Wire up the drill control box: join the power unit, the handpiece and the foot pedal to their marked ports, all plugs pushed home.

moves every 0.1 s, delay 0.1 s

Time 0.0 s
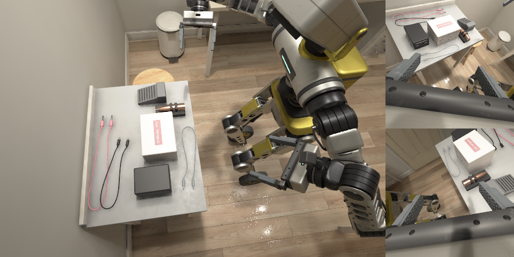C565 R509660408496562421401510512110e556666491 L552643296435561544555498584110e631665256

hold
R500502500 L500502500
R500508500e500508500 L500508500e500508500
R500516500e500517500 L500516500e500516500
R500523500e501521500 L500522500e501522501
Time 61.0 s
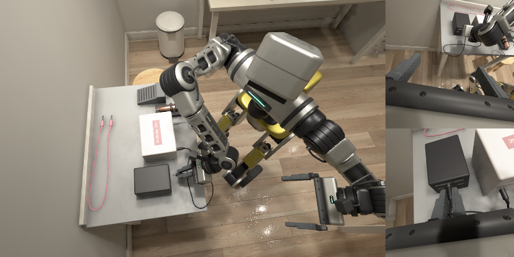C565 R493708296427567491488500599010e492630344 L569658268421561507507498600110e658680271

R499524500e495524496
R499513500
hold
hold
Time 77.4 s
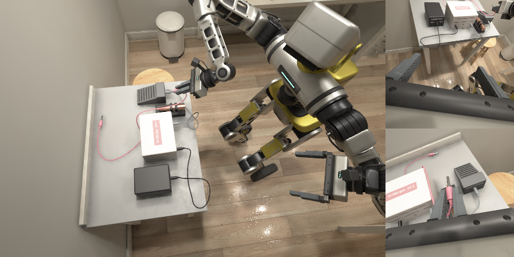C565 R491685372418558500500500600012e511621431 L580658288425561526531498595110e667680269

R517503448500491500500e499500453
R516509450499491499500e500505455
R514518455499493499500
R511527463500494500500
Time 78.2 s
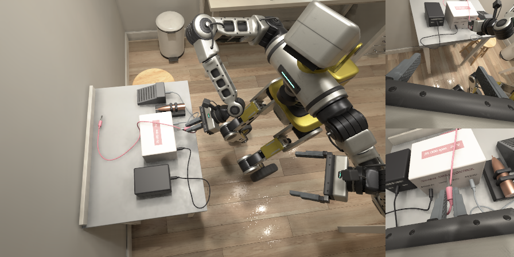C565 R500706342420558486484501599012e511634400 L580658288425561526531498595110e667680269

R499530499e500519490
R500520500e499515495
R500510501
hold
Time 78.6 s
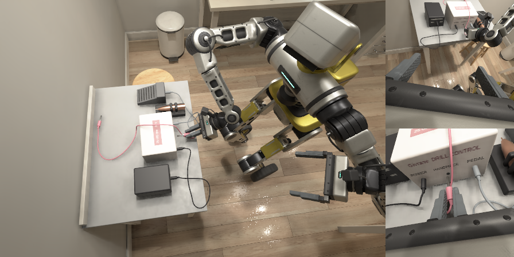C565 R500715342420558486483501599012e511640397 L580658288425561526531498595110e667680269

hold
hold
hold
R496500500501500500500
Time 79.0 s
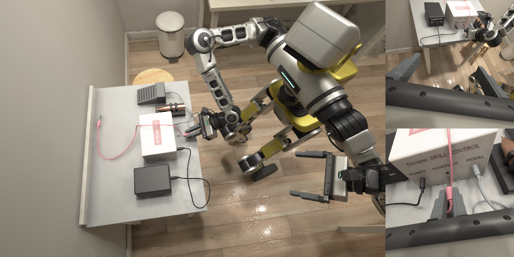C565 R500716342420558486483501599012e511640397 L580658288425561526531498595110e667680269

R493500500
R495500500501500500500
R498500500
hold
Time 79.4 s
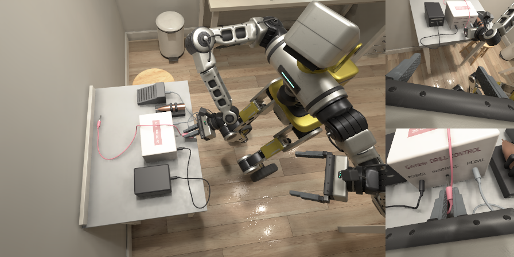C565 R498716342420558487483500599012e510640398 L580658288425561526531498595110e667680269

hold
R499501500
R497501500499500501500
R496500500
R496500499
hold
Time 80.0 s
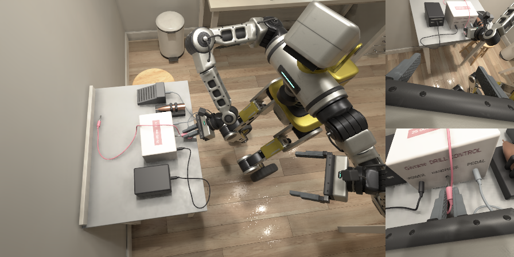C565 R497716342419557486483500599012e510640398 L580658288425561526531498595110e667680269

hold
hold
R495500500
R490501499
R487501498
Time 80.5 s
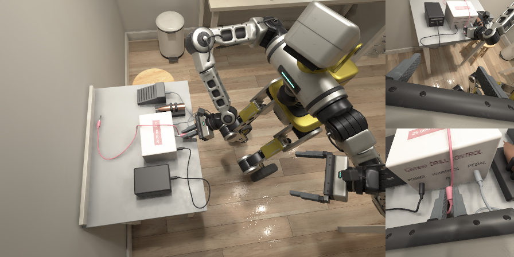C565 R495716342419557486483500599012e510641399 L580658288425561526531498595110e667680269

R486501498
R486502498
R485502498
R488502499
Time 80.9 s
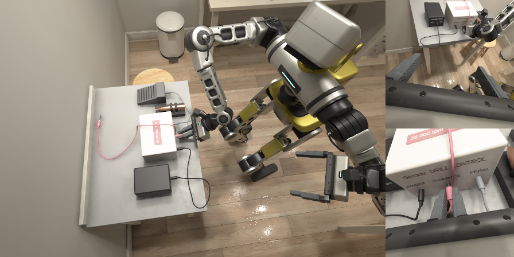C565 R491716341419558486483500599012e509641400 L580658288425561526531498595110e667680269

R491502499
hold
hold
R497501500
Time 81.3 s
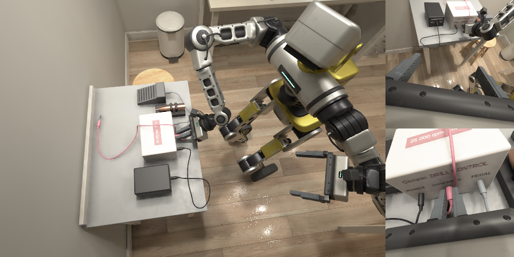C565 R490716341419558486483500599012e509641400 L580658288425561526531498595110e667680269

R499501500500500500516
R499500500
R500500500
hold
R501498500e501496499
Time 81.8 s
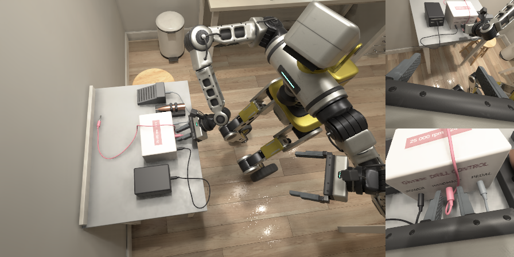C565 R490716341420558486483500599028e509641400 L580658288425561526531498595110e667680269

R504489500e502489500
R507479501
R507477501
R505481501
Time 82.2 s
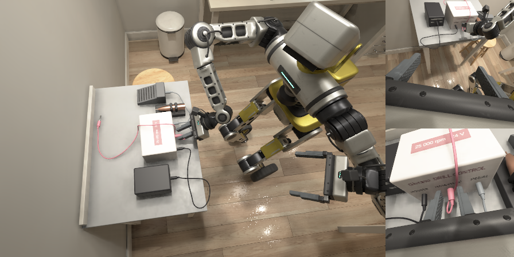C565 R492710341420558486483500599028e510635402 L580658288425561526531498595110e667680269

R503489501
hold
hold
hold
